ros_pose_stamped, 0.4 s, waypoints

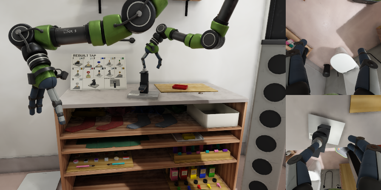R 600 -229 202, 0 1 -100, -71 -71 -1, 74, tips 0 -46 145, 12 45 146, -12 45 146. L 443 593 129, 0 0 -100, -100 0 0, 126, tips 0 75 145, 12 -74 147, -12 -74 147. Base. Camera -142 906 344, 56 -79 -24, -81 -58 1
right_pose: {position: {x: 0.5999, y: -0.2293, z: 0.2016}, orientation: {x: -0.924, y: 0.383, z: -0.001, w: 0.003}}
right_gripper: {position: 0.0742}
right_thumb: {thumb_x: 0.0000, thumb_y: -0.0462, thumb_z: 0.1452}
right_index: {index_x: 0.0115, index_y: 0.0451, index_z: 0.1462}
right_middle: {middle_x: -0.0115, middle_y: 0.0450, middle_z: 0.1463}
left_pose: {position: {x: 0.4426, y: 0.5931, z: 0.1291}, orientation: {x: 0.707, y: -0.707, z: 0.000, w: 0.001}}
left_gripper: {position: 0.1261}
left_thumb: {thumb_x: 0.0000, thumb_y: 0.0752, thumb_z: 0.1454}
left_index: {index_x: 0.0115, index_y: -0.0741, index_z: 0.1465}
left_middle: {middle_x: -0.0115, middle_y: -0.0741, middle_z: 0.1465}
base: {forward: 0.0000, left: 0.0000, turn_left: 0.000}

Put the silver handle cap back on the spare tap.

right_pose: {position: {x: 0.5986, y: -0.2291, z: 0.1863}, orientation: {x: -0.923, y: 0.384, z: 0.000, w: 0.001}}
right_gripper: {position: 0.0741}
right_thumb: {thumb_x: 0.0000, thumb_y: -0.0458, thumb_z: 0.1451}
right_index: {index_x: 0.0115, index_y: 0.0449, index_z: 0.1461}
right_middle: {middle_x: -0.0115, middle_y: 0.0448, middle_z: 0.1464}
left_pose: {position: {x: 0.4423, y: 0.5933, z: 0.1290}, orientation: {x: 0.707, y: -0.707, z: 0.000, w: 0.002}}
base: {forward: -0.0001, left: 0.0001, turn_left: 0.000}
